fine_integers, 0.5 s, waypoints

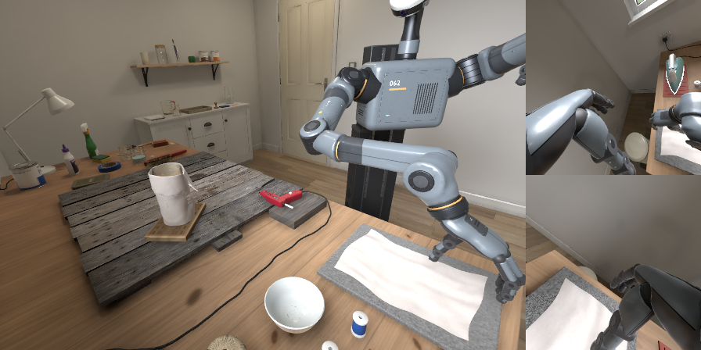R 676 -120 850, 0 1 -100, 71 70 1, 93, tips 17 -15 121, 28 93 126, 6 96 124, -17 98 121. L 606 -26 1205, 0 0 -100, -100 0 0, 96, tips 17 13 122, 29 -106 123, 6 -107 125, -18 -107 121. Camera 1055 -510 1256, -91 -4 -41, -2 100 -6
67615,-11978,85007,-12050,-28943,-176,9307,1731,-1492,12062,2779,9316,12554,560,9613,12405,-1715,9771,12077,60631,-2591,120455,-22220,22207,5,9600,1684,1263,12196,2906,-10597,12349,560,-10689,12460,-1799,-10703,12099

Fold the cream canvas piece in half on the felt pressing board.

67870,-10969,80151,-11931,-29070,-102,6104,1688,434,12361,2612,8087,12462,560,7876,12435,-1601,8006,12076,60597,-2668,120470,-22215,22218,7,9600,1684,1263,12196,2906,-10597,12349,560,-10689,12459,-1799,-10703,12098
